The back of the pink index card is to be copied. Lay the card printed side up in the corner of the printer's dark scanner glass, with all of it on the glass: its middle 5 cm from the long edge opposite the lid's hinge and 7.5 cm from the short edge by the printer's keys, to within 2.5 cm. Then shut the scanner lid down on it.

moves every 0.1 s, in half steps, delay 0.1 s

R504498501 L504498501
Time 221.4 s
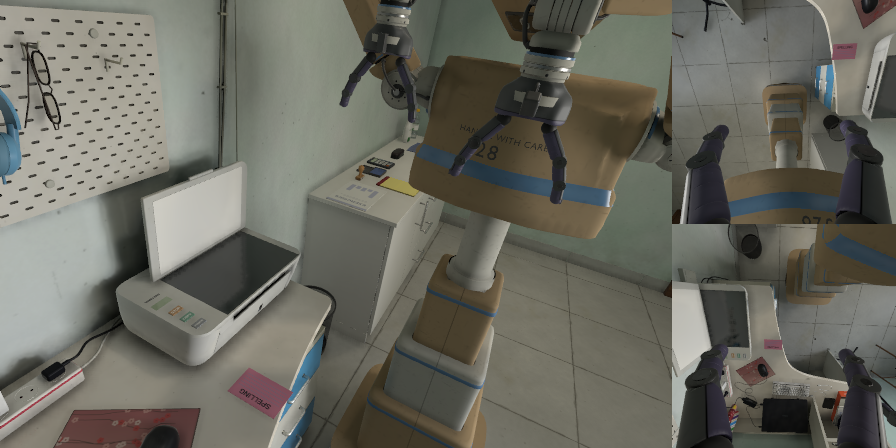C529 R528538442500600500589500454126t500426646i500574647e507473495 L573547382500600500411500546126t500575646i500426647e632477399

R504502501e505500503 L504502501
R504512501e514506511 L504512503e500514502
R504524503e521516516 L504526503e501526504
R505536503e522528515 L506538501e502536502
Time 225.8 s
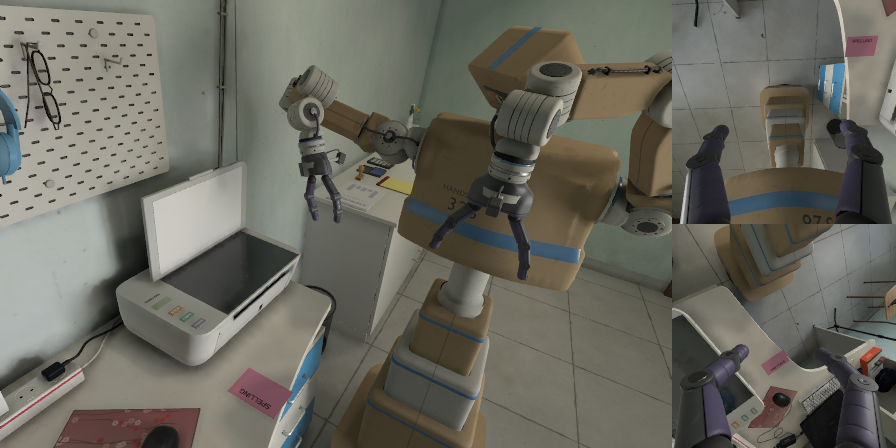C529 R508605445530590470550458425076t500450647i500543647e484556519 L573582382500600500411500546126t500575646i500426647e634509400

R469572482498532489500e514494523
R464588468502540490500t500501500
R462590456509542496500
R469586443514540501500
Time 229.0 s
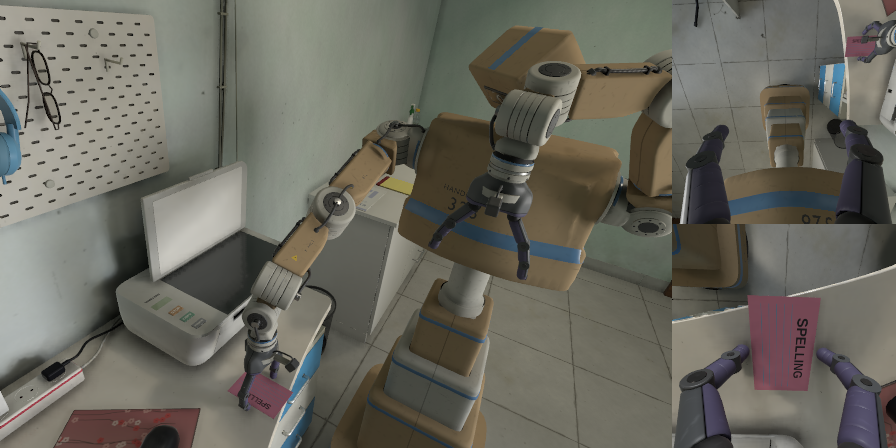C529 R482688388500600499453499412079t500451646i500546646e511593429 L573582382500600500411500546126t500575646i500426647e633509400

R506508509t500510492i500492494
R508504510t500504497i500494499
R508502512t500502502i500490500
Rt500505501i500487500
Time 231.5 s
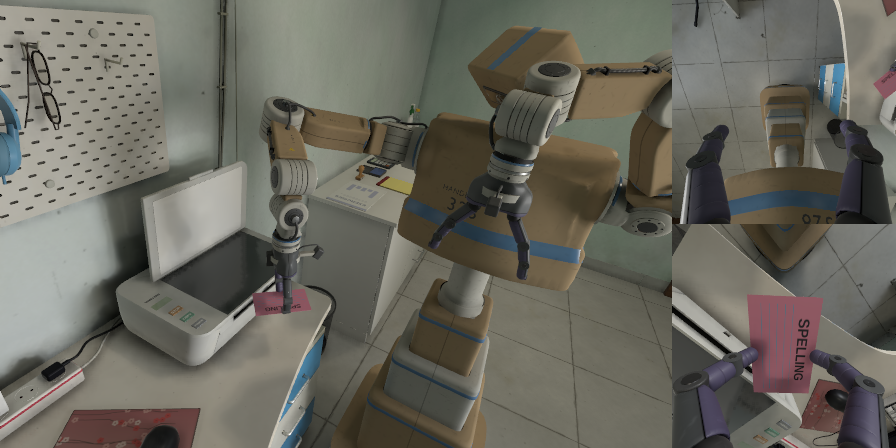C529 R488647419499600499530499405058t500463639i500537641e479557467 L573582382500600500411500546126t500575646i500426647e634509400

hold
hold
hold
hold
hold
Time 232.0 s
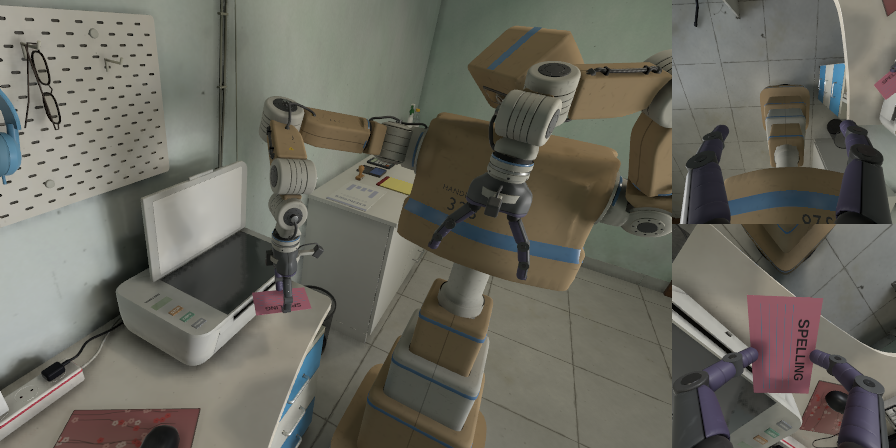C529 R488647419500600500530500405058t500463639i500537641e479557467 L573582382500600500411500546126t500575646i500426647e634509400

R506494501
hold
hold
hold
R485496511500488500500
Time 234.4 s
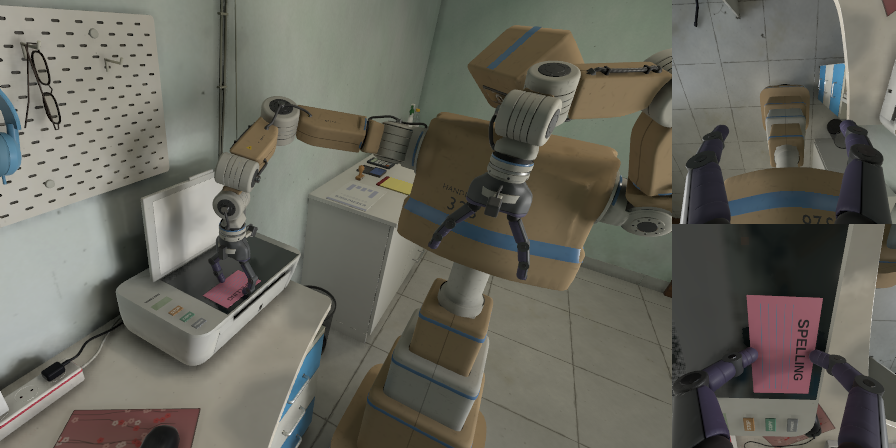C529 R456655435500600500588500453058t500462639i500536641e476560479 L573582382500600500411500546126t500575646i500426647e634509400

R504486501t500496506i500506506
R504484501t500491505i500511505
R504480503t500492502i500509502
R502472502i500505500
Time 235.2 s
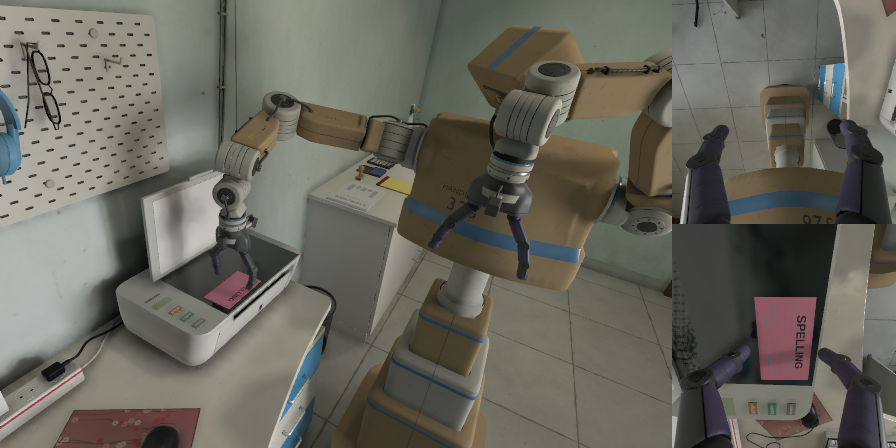C529 R456648435500600500588500453080t500452646i500548647e476557481 L573582382500600500411500546126t500575646i500426647e634509400

hold
R492478500501498506500t500505498i500494498
R480456500502498513500t500511492i500488490
R467436500504498521500t500511489i500487487
R458424498505498525500t500511487i500489487
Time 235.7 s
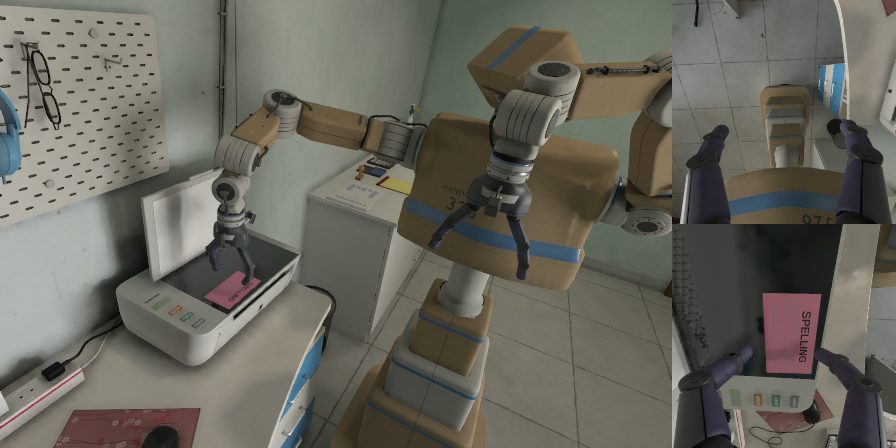C529 R453642435494600501589506454062t500460641i500538641e477554481 L573582382500600500411500546126t500575646i500426647e634509400

R452414496504498529500t500511495i500492500
R450412496504496529500t500498502i500498497
R447412498504496529500t500496502e515452485
R449412498504498531500t500497497e518450483
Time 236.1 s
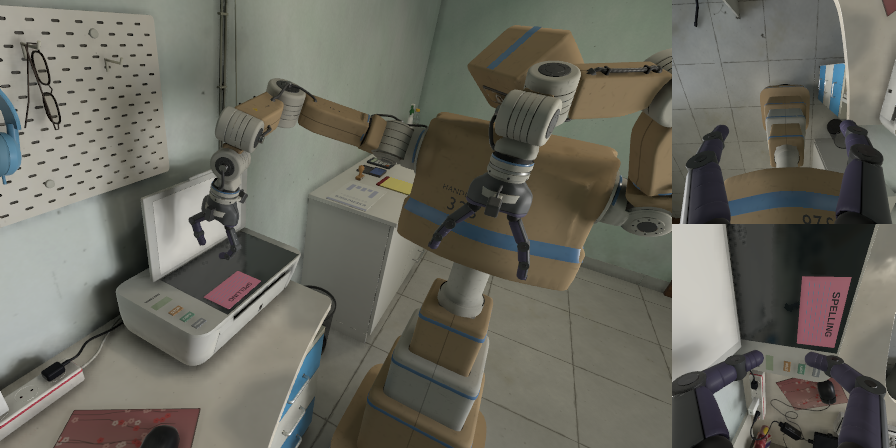C529 R441625434474596503587525457046t500467636i500530634e479546479 L573582382500600500411500546126t500575646i500426647e634509400

R449410498504498531500t500504494
R449412498504498529500t500510495i500488495
R447418502505498527500t500502498i500500499
R444426507503498525500
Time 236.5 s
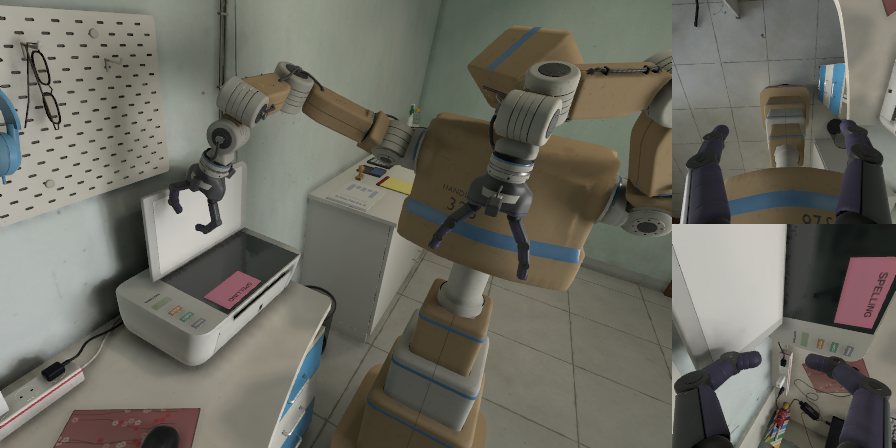C529 R430608433456590504581542459042t500470630i500528630e481539478 L573582382500600500411500546126t500575646i500426647e634509400

R439444518503498517500
R437464528502498511500
R448496526
R465524520
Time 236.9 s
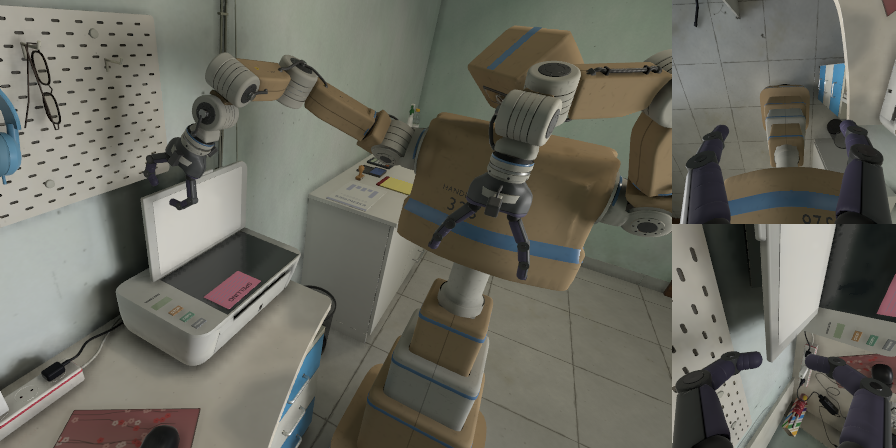C529 R415596437445583505575553461045t500469630i500530630e482537477 L573582382500600500411500546126t500575646i500426647e634509400

R485540511
R499538506
R504522501
R506504501
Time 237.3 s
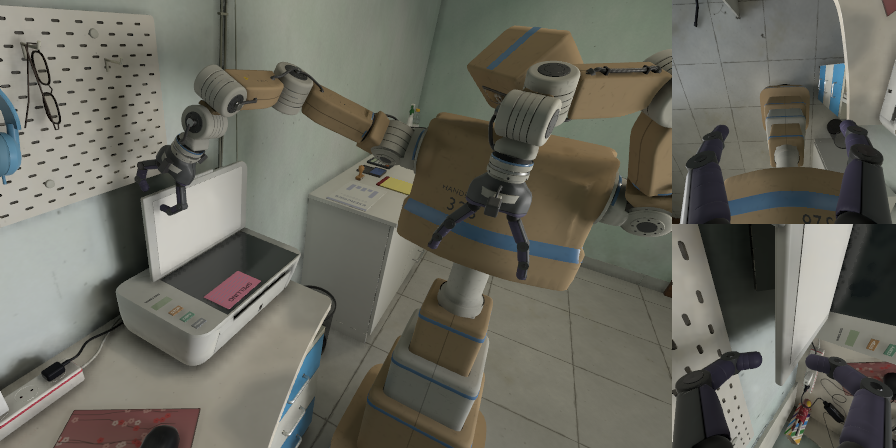C529 R411604439444583506575553461045t500469630i500530630e481541478 L573582382500600500411500546126t500575646i500426647e634509400

hold
hold
R525500497
R548504493
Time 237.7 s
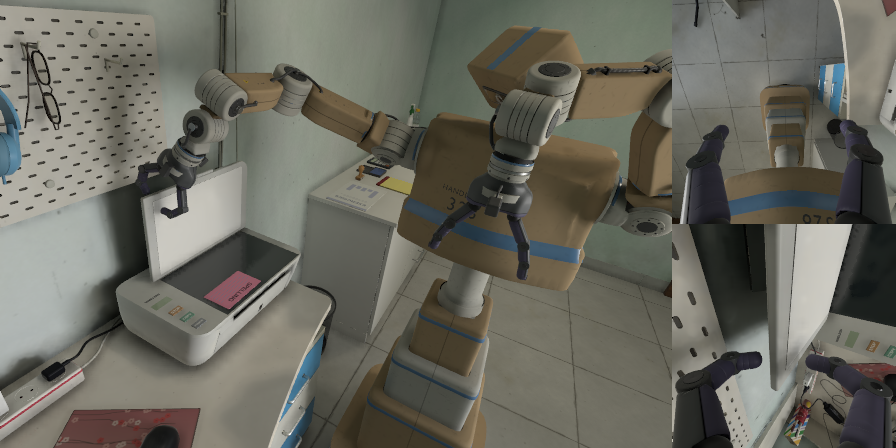C529 R411605439444583505575553461045t500469630i500530630e481541478 L573582382500600500411500546126t500575646i500426647e634509400

R563504492
R571508494
R580516500e505488507
R587522503t500501500e509476504
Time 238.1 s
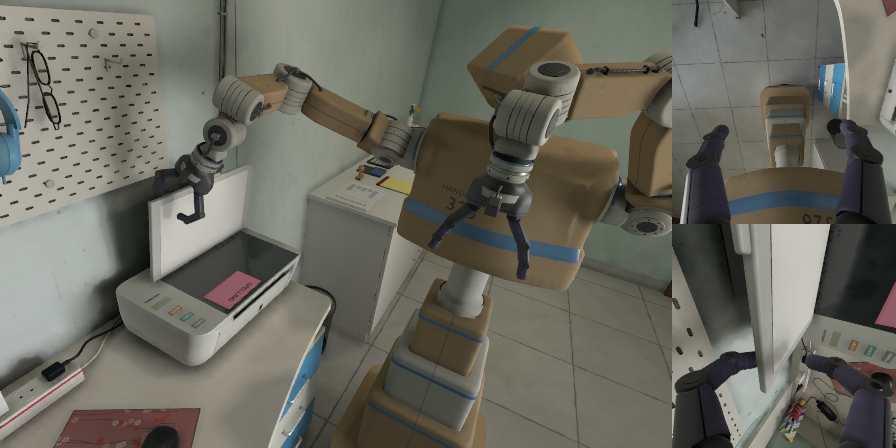C529 R425607437444582505575554461046t500468630i500530630e481540482 L573582382500600500411500546126t500575646i500426647e634509400

R593530506e509480498
R592540508e506486491
R594550511
R589556512
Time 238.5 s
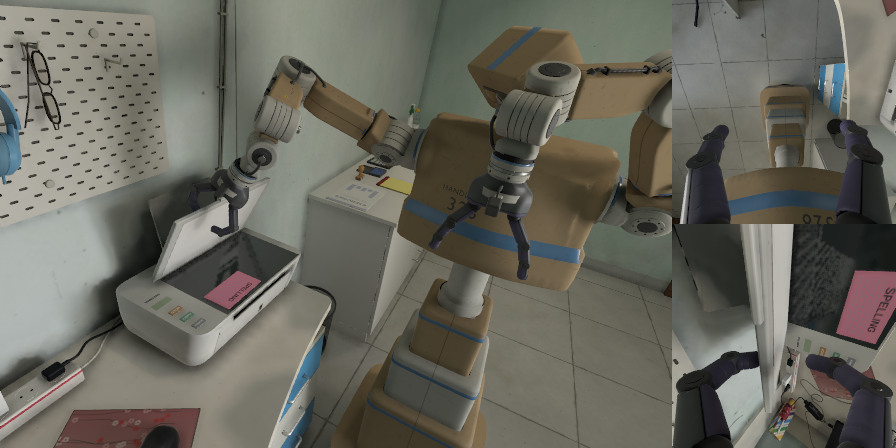C529 R441614438443582505575554461045t500469630i500530630e482537482 L573582382500600500411500546126t500575646i500426647e634509400

R584564517i500499500
R576568517
R568576516e499524445
R556578513i500498500
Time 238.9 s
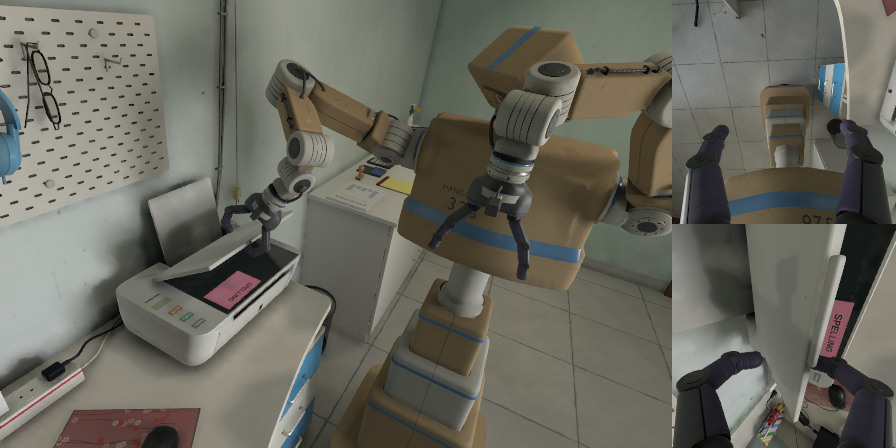C529 R459628441443582505575554461046t500469630i500532631e482540475 L573582382500600500411500546126t500575646i500426647e634509400

R543574509
R530562504
R521550498i500498499
R517544495
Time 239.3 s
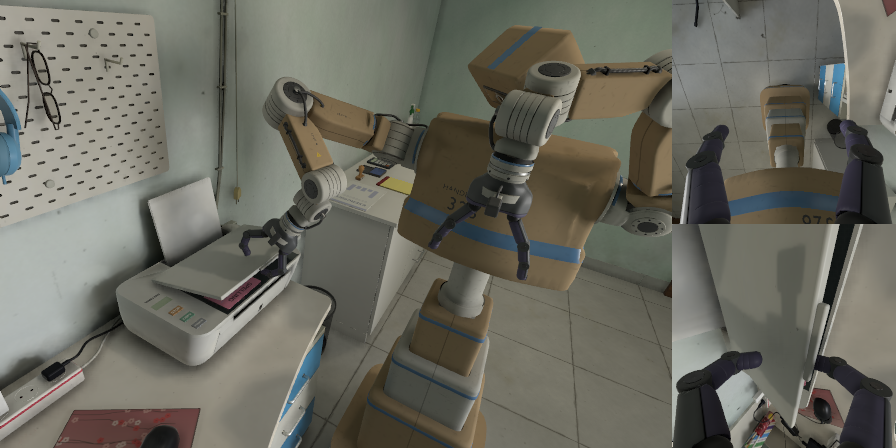C529 R468645443444582506575554461045t500469630i500531631e482550460 L573582382500600500411500546126t500575646i500426647e634509400

R515534495
R515524495
R518516493
R522512490
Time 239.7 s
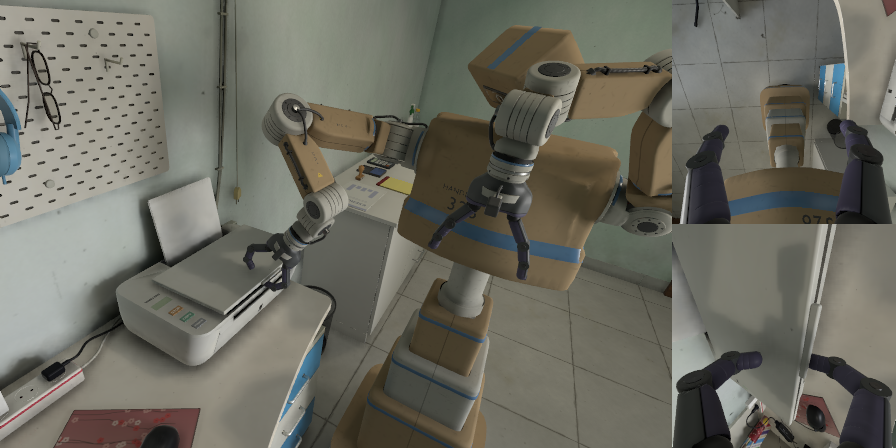C529 R470652441444583505575553461045t500469630i500530631e483554456 L573582382500600500411500546126t500575646i500426647e634509400

R524510491i500501500
R524510491
R518512493
R509516498e507510485
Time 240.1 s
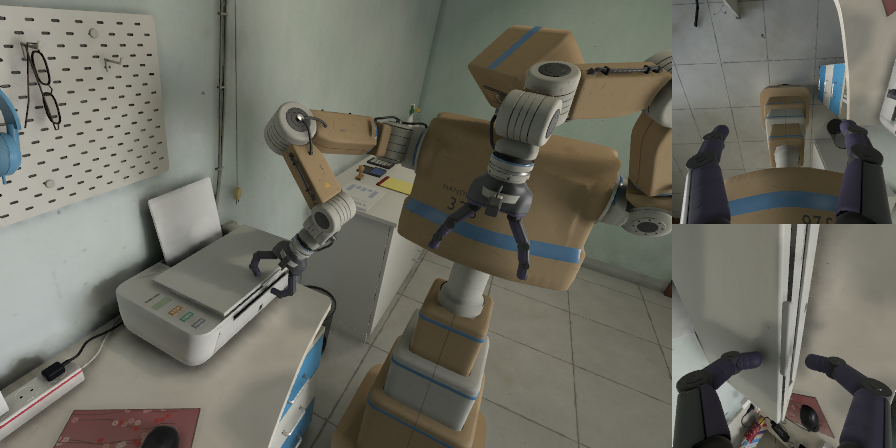C529 R475656439444583505575553461045t500469630i500530630e486557450 L573582382500600500411500546126t500575646i500426647e634509400

R504520501e504514491
R504522503t500504500
hold
R504510503t500506501
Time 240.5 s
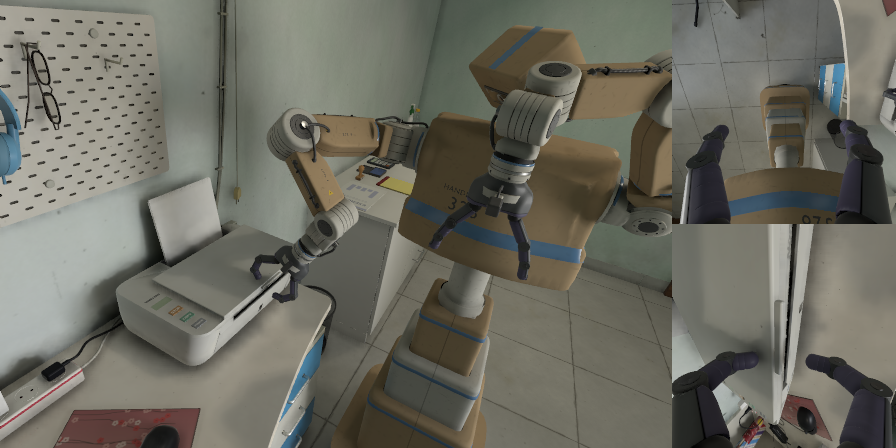C529 R475658439443582506575554461049t500465629i500530630e487559447 L573582382500600500411500546126t500575646i500426647e633509400

Rt500507501
Rt500508502
R504506503t500506506i500507508
R506492501t500498516i500517516
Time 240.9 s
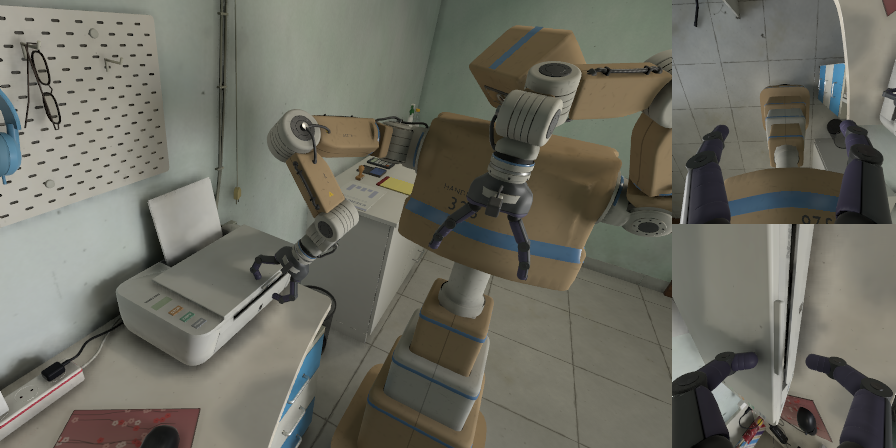C529 R475658439443582506574555462051t500465630i500532632e487559447 L573582382500600500411500546126t500575646i500426647e633509400

R511474498t500481519i500529514
R513454495t500465514i500534508
R518436493t500464502e514440501
R526426491t500479497i500513499e526426493
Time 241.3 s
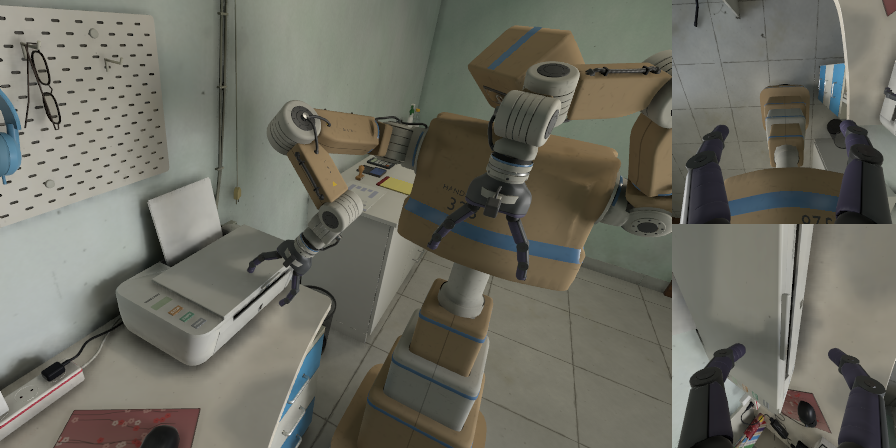C529 R477652438444583505575553461112t500438649i500567647e488555448 L572582382500600500411500546126t500575646i500426647e633510400

R527426489t500493497e525432499
R522440492e517448505
R515458495i500501500e516462503
R506478499e512476500
